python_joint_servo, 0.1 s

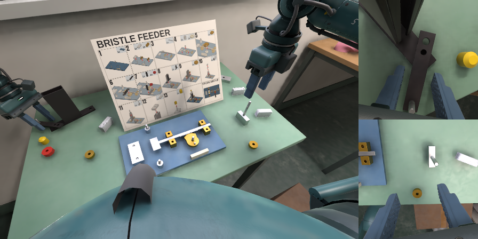R joints 94 67 -79 114 -83 102 26, 398 -299 982, 0 -1 -100, 39 -92 0, 52. L joints 82 39 -98 35 -67 91 -118, 554 385 820, -19 -29 -94, -92 39 7, 38. Torso joints 337. Base. Head -12 50. Camera 105 -16 1260, 63 -13 -77, -21 -98 0
right.servo_j([1.635, 1.161, -1.385, 1.998, -1.447, 1.788, 0.448])
right.gripper.move(0.052)
left.servo_j([1.439, 0.674, -1.708, 0.616, -1.166, 1.582, -2.055])
left.gripper.move(0.038)
torso.move(0.337)
base.move(0.000, 0.000, 0.000)
head.move(-0.210, 0.871)

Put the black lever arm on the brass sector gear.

left.servo_j([1.439, 0.673, -1.708, 0.613, -1.166, 1.583, -2.058])
left.gripper.move(0.000)
